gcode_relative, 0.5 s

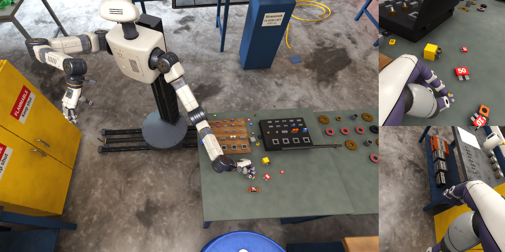R 520 19 1220, 0 0 -100, 100 0 0, 96, tips 15 -12 123, 21 106 124, 4 106 125, -13 107 122, -28 104 102. L 332 861 906, 18 67 -72, 97 -26 0, 0, tips 15 -39 124, 16 -55 126, 6 -44 70, -9 -40 62, -21 -40 56. Base. Camera 762 753 2019, -43 -26 -86, -46 89 -4

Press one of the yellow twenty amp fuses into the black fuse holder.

T2 G91 G1 X0.2 Y-0.1 Z13.5
T2 M100 (thumb) -0.4 1.0 0.8
T2 M100 (middle) 0.0 -0.1 -2.8
T2 M100 (ring) -0.5 -1.5 -3.5
T2 M100 (little) -0.4 -0.8 -2.4
